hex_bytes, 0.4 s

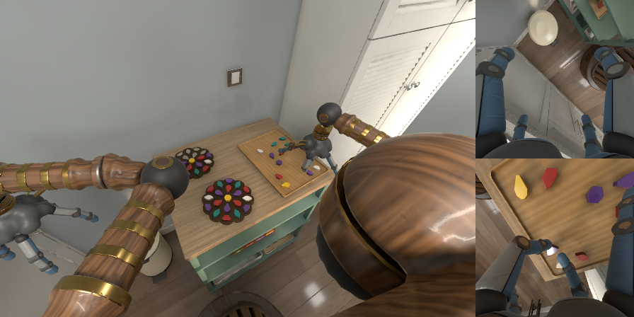R 327 650 574, -1 100 0, 61 0 80, 24, tips 0 -22 178, 145 0 159, -1 22 179, -146 0 157. L -583 590 227, 0 100 0, 85 0 53, 195, tips 0 110 179, 110 0 179, 0 -110 179, -110 0 179. Base. Head -32 46. Camera 709, 0 72 69, 100 0 0

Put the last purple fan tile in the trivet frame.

7238A483F80D7FBA1BE0E800800800800800800800800800800800800800800800800800800000800800800800800800800800800800800800800800800800800
